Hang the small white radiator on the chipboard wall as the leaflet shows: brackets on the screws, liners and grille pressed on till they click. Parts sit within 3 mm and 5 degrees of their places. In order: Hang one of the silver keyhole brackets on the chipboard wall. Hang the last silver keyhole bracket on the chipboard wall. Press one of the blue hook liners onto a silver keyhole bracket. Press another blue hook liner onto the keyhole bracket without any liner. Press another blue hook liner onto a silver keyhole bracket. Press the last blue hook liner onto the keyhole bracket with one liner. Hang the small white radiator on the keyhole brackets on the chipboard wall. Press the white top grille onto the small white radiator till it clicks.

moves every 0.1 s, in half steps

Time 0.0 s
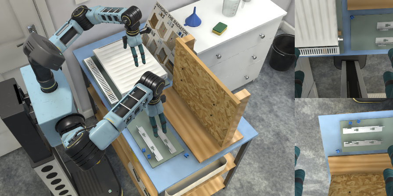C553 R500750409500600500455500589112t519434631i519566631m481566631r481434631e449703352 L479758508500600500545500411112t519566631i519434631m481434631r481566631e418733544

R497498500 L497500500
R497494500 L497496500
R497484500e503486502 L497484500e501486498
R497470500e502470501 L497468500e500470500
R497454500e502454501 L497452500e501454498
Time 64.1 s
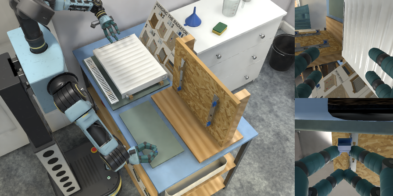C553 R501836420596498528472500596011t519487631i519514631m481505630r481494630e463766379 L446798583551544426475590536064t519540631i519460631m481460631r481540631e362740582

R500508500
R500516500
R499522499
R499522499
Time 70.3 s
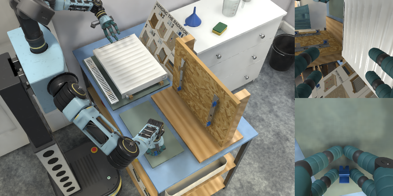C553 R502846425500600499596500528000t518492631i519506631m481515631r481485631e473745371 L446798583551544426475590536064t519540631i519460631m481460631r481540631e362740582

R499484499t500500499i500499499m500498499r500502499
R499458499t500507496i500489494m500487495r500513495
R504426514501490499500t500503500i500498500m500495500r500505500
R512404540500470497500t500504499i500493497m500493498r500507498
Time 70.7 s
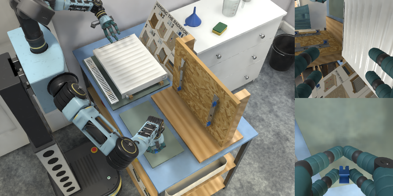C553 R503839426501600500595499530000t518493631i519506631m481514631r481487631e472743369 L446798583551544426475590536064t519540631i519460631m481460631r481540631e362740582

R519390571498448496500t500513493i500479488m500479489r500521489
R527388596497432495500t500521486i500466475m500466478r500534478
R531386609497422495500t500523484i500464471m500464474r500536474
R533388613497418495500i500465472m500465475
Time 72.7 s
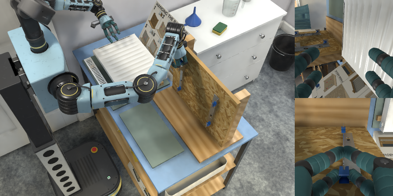C553 R531769501512599507449501586000t518495629i519504630m481512630r481489630e491727429 L446798583551544426475590536064t519540631i519460631m481460631r481540631e362740582

R500502494
hold
hold
R501506499499500501500
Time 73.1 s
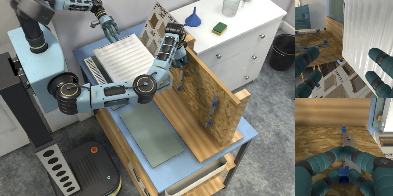C553 R531769501513599507450501586000t518495629i519504630m481512630r481489630e491727429 L446798583552544426475590536064t519540631i519460631m481460631r481540631e362740582

R501510499
R503514500
R504516498499502501500
R503520497497502506500
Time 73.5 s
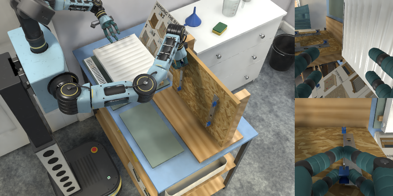C553 R532772501511599505450501587000t518495629i519504630m481512630r481489630e491728430 L446798583552544426475590536064t519540631i519460631m481460631r481540631e362740582

R500524497496500507500
R500524497496500507500
R500524497497500506500
R500524497
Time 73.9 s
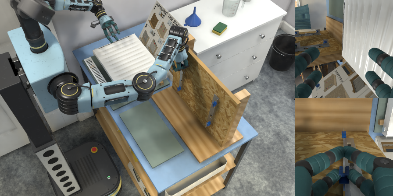C553 R532776501507600503450501587000t518495629i519504630m481512630r481489630e490729433 L446798583552544426475590536064t519540631i519460631m481460631r481540631e362740582

R498522496499500501500
R498516496
hold
R500502497
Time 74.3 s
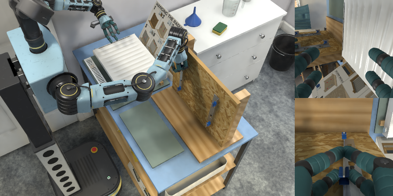C553 R532778501507600503450501587000t518495629i519504630m481512630r481488630e490730433 L446798583552544426475590536064t519540631i519460631m481460631r481540631e362740582

R500492497
R500490497
Re500490506
hold
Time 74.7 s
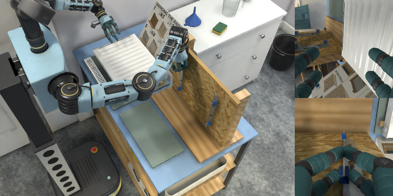C553 R532777501506600502450501587000t518495629i519504630m481512630r481488630e490729434 L446798583551544426475590536064t519540631i519460631m481460631r481540631e362740582

hold
hold
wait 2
R498504496
R498508496t500521487i500466473m500466477r500535476
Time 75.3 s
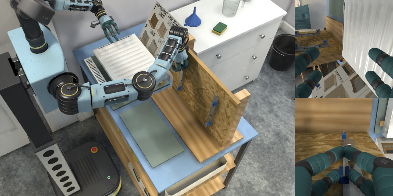C553 R532777501506600503450501587000t518495629i519504630m481512630r481488630e490728433 L446798583552544426475590536064t519540631i519460631m481460631r481540631e362740582

Rt500513492i500476483m500474485r500526484
Rt500497499i500497496m500493496r500507496
Rt500485502i500514501m500507501r500492501
R497498495t500485502i500517501m500510501r500490501
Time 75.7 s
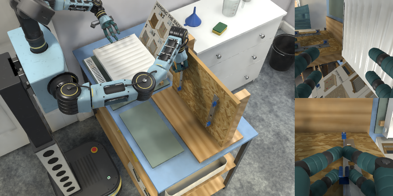C553 R532777501507600503450501587000t518491629i519506629m481513630r481487630e490729433 L446798583552544426475590536064t519540631i519460631m481460631r481540631e362740582

R484486488m500510501r500490501
R466470478i500509501
R440464468503506503500t500497500i500505500r500497500
R423472463505514507500t500494500i500507500m500505500r500495500
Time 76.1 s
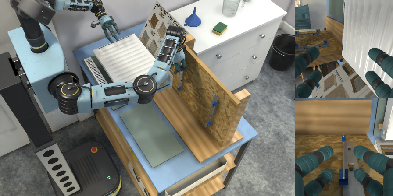C553 R528774499507600503451501587026t518479631i519521631m481523631r481477631e492729428 L446798583551544426475590536064t519540631i519460631m481460631r481540631e362740582

R423502482511534518500t500488500i500512500m500511500r500489500
R432530504516554530500t500494500i500506500m500505500r500495500e499530477
R442550526521570540500t500486500i500515500m500514500r500486500
R447556536519576544500r500489500
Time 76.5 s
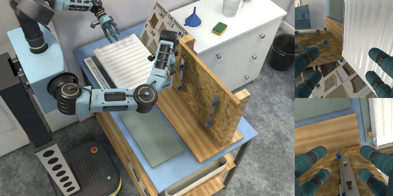C553 R516777499496599511475489596045t518469631i519530631m481530631r481470631e492733421 L446798583552544426475590536064t519540631i519460631m481460631r481540631e362740582

R448556537518580546500
R450552535515580549500
R452546532511580550500
R454542531510580552500
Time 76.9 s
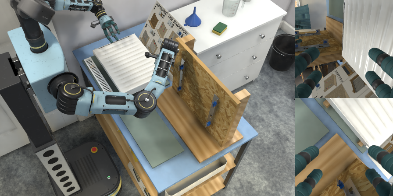C553 R507786506478594526526480595064t518460631i519540631m481539631r481460631e490742421 L446798583551544426475590536064t519540631i519460631m481460631r481540631e362740582

R458540529506578554500
R461536529502578555500
R463532526499576558500
R465530525496574558500e484536491
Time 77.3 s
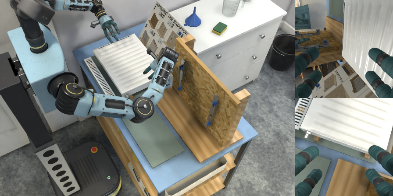C553 R500792511464584540569495572064t518460631i519540631m481540631r481460631e487750419 L446798583551544426475590536064t519540631i519460631m481460631r481540631e362740582

R469528523496572558500
R471526520493570558500
R476524518491570561500
R478522518489568563500
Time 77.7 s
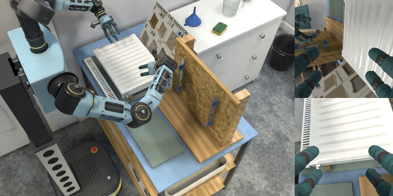C553 R495796516457572554589525537064t518460631i519540631m481540631r481460631e484756417 L446798583551544426475590536064t519540631i519460631m481460631r481540631e362740582

R480522517488566564500
R484522515487566566500
R485520514488564567500
R488522511487562569500
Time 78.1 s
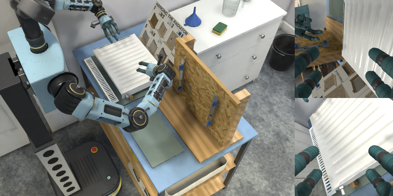C553 R492800520455560566580561499064t518460631i519540631m481540631r481460631e480762415 L446798583551544426475590536064t519540631i519460631m481460631r481540631e362740582

R492522509487560569500
R493522507484560569500e481522485
R497522506483558570500
R496522504484554566500
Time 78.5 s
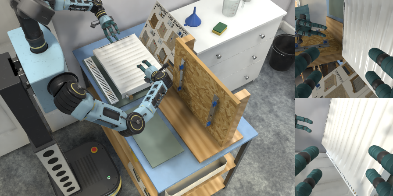C553 R491803522458549577543585470064t518460631i519540631m481540631r481460631e476766413 L446798583551544426475590536064t519540631i519460631m481460631r481540631e362740582

R499514501490538547500
R499506499496522526500
hold
hold
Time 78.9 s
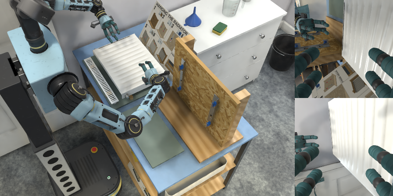C553 R491805522462543582518590460064t518460631i519540631m481540631r481460631e474768411 L446798583551544426475590536064t519540631i519460631m481460631r481540631e362740582

hold
R499500499
R497510497e502508504 L498508496e503512500
R497524497e502524504 L498524496e503528500
R498544496e502540504 L500544497e506546500
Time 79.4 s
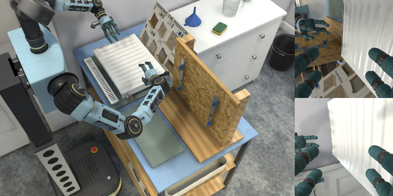C553 R490807523462543582518590460064t518460631i519540631m481540631r481460631e474770411 L446799583551544426475590536064t519540631i519460631m481460631r481540631e362742582

R500558497e499552507 L500556497e508556500
R500560497e499554507 L500560497e507558498
R500556497e499554507 L499556499e506556500
R500550497e502552504 L499550499e503552500
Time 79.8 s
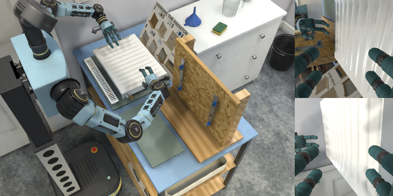C553 R491817523462543582518590460064t518460631i519540631m481540631r481460631e474779412 L446810583551544426475590536064t519540631i519460631m481460631r481540631e363751582

R500540497e504550501 L497538497e499548501
R500524497e506534500 L498522496e496534502
Re504518501
L500500497
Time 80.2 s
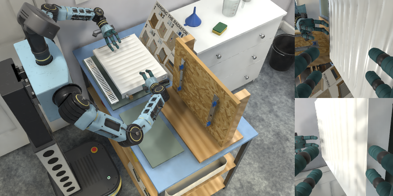C553 R491822523462544582518590460064t518460631i519540631m481540631r481460631e475785411 L446815583552544426475590536064t519540631i519460631m481460631r481540631e362757582

hold
hold
hold
R497524497500498500500
R496550499
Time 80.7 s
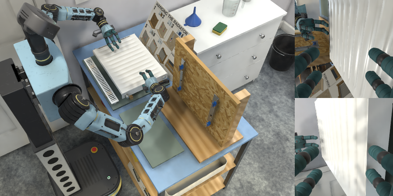C553 R491823523462544582518590460064t518460631i519540631m481540631r481460631e474785411 L446815583552544426475590536064t519540631i519460631m481460631r481540631e362757582

R493568499
R493568502
R493556505499500499500
R491542510
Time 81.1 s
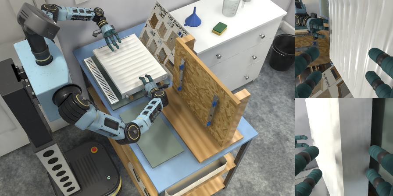C553 R490834523461543581518590461064t518460631i519540631m481540631r481460631e471789416 L446815583551544426475590536064t519540631i519460631m481460631r481540631e362757582

R488524516
R485512519
R486504522
R487502521
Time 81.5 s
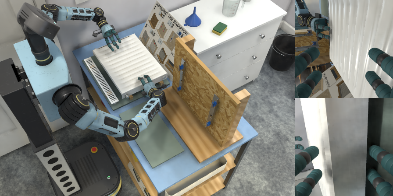C553 R488838527461544581519590460064t518460631i519540631m481540631r481460631e470790420 L446815583552544426475590536064t519540631i519460631m481460631r481540631e362757582

R489500515
hold
hold
Rt500505500i500495500m500495500r500505500
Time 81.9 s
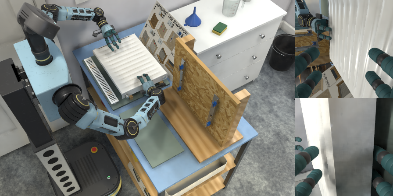C553 R486838529461544581519590460064t518460631i519540631m481540631r481460631e470790422 L446815583552544426475590536064t519540631i519460631m481460631r481540631e362757582

hold
Rt500505500i500495500m500495500r500505500
Rt500505500i500495500m500495500r500505500
Rt500505500i500495500m500499500r500505500
Rt501500500i500495500r500501500
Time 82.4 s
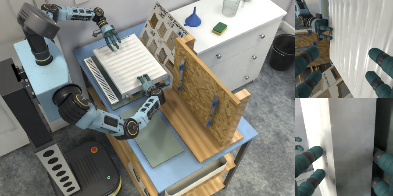C553 R486838529461544581519590460052t519466631i519534631m481536631r481465631e469790422 L446815583552544426475590536064t519540631i519460631m481460631r481540631e362757582

Rt500505499i500492499m500491499r500508499
Rt500516496i500476494m500473494r500525494
Rt500527492i500462486m500460485r500540485
Rt500529490i500460483m500459483r500543482
Rt500528491i500462484m500462484
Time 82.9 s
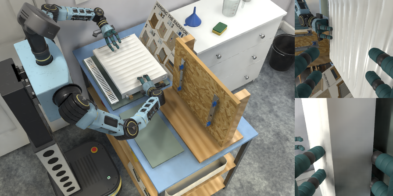C553 R486838529461542582518591462045t519468630i519529630m481529630r481467631e469790422 L446815583551544426475590536064t519540631i519460631m481460631r481540631e362757582

Ri500464485m500464485
R498494496i500465486m500465486
R500486494
R500476492491500495500
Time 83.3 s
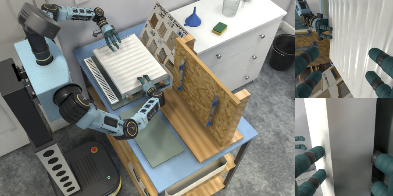C553 R486838529461540583517592464044t519468630i519528630m481528630r481468631e468791422 L446815583551544426475590536064t519540631i519460631m481460631r481540631e362757582

R503474479
R505476461
R513484444
R516488434
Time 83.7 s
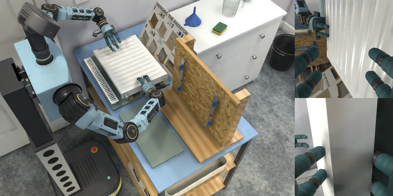C553 R486835525461540583517591463043t519469630i519528630m481528630r481469631e469791416 L446815583551544426475590536064t519540631i519460631m481460631r481540631e361757582

R525490431
R532492429
R537492429
R540494426e519476461
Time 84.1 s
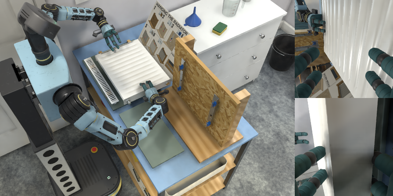C553 R491835514461540583517592464042t519469630i519528630m481528630r481469631e469790408 L446815583551544426475590536064t519540631i519460631m481460631r481540631e362757582

R540494426e521476462
R540494428
R531494447
hold
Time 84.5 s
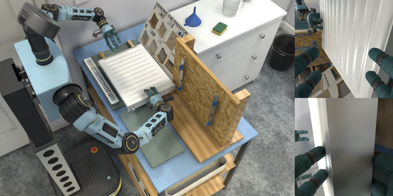C553 R497835504461539583517592465042t519470629i519528630m481528630r481469630e470788403 L446815583551544426475590536064t519540631i519460631m481460631r481540631e362757582

hold
hold
L498524496499500499500
L498550493
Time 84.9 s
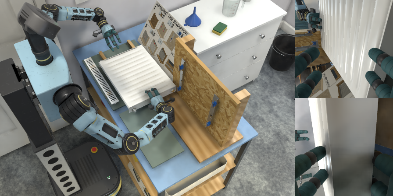C553 R497835503461539583517592465042t519470629i519528630m481528630r481470630e470788402 L446816583552544426475590536064t519540631i519460631m481460631r481540631e362758582

L500572492496500499500
L498576493
L500574492496500499500
L501568490
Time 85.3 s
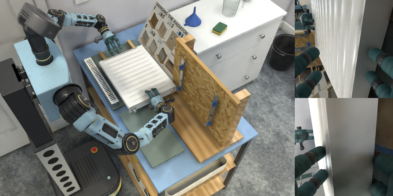C553 R497835503461539583517592465042t519470629i519528630m481528630r481470630e470788402 L447828582552541425476591533064t519540631i519460631m481460631r481540631e369765579

L502556486
L506540481
L507522477
L510508474
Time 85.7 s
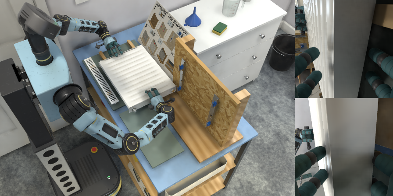C553 R497835503461539583517592465042t519470629i519528630m481528630r481470630e470788402 L448837580552540424476592532064t519540631i519460631m481460631r481540631e374770576

L511502472
L511498472
L507498480
hold
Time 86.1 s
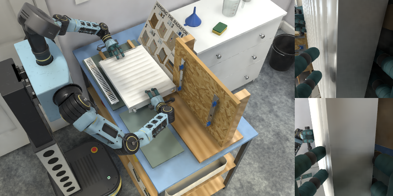C553 R497835503461539583517592465042t519470629i519528630m481528630r481470630e470788402 L450837576552541425476591533064t519540631i519460631m481460631r481540631e373770577

hold
Lt500495500i500504500m500504500r500496500
hold
Lt500495500i500505500m500505500r500495500
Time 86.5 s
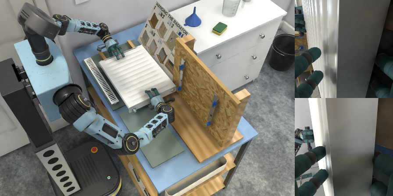C553 R497835503461539583517592465042t519470629i519528630m481528630r481470630e470788402 L450837576552541425476591533058t519537631i519463631m481463631r481537631e373770577

Lt500501500i500505500m500505500r500495500
Li500505500m500505500r500495500
Li500505500m500505500r500500499
Li500505500m500505500
Li500501500m500501500r500499500
Lt500488498i500516496m500516496r500482497
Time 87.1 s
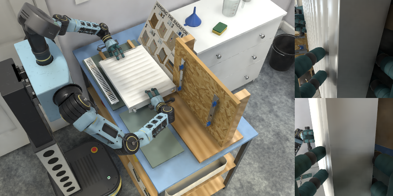C553 R497835503461539583517592465042t519470629i519528630m481528630r481470630e470788402 L450837576552541425476591533054t519538631i519468632m481468632r481536631e373770577

Lt500477495i500531489m500531489r500466490
Lt500470492i500542481m500542481r500456482
Lt500474493
R500492494 Li500541481m500542481r500460483
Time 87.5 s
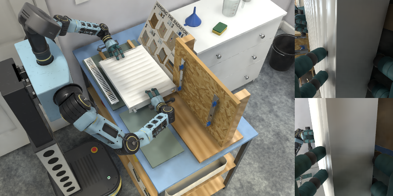C553 R498835503461539583517592465042t519470629i519528630m481528630r481470630e470788402 L450837575552539424477592531046t519532630i519470631m481469631r481531630e373771576

Li500542481r500461484
hold
Rt500524493i501464485
R500490494 L496488496
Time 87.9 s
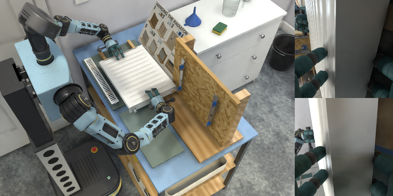C553 R498835503461539583517592465042t519470629i519528630m481528630r481470630e470788402 L450837575552537424478593530046t519532629i519470631m481470631r481530630e374771576

R500486494491498495500 L493476496510498507500
R498476493495498493500 L491460495513498504500
R494466492498498490500 L487448494517498499500
R488450489502498480500 L485436492521498489500i500540482m500540482r500460483
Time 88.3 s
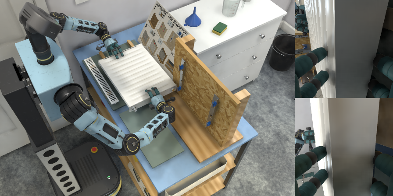C553 R498832503461537584517593468042t519471629i519529630m481527630r481470630e470788401 L449833575554539425477592532046t519532629i519470631m481470631r481532631e368768578

R484436485507498468500 L481422491524500479500
R486422482512498460500 L484420491530500470500
R489426482513500455500 L488428492532500464500
R498434485513500453500 L495440493533500463500
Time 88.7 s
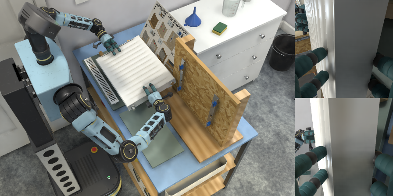C553 R496821501467533588534591478042t519471629i519529630m481527630r481470630e468787393 L447822573561537430494590543046t519532629i519470631m481471631r481532631e357761581

R501444487514502451500 L500448497533498463500
R504446490514502451500 L503450497533498463500
R504448490514502451500 L503452497533498463500
R504448487514504451500 L503450497533498463500
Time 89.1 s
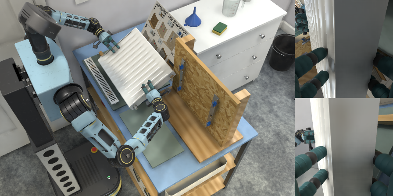C553 R497812500474527593556583491042t519471629i519529630m481527630r481470630e466787387 L449815573569531435515582555045t519532629i519470631m481471631r481531631e351758581

R504450487516504452500 L504452496532496461500
R506452487514506454500 L507454495532494461500
R509454487514506454500e493494481 L510458495532494461500
R512458487514508454500i501463484m501467487r501539482e493496483 L515460495532494461500
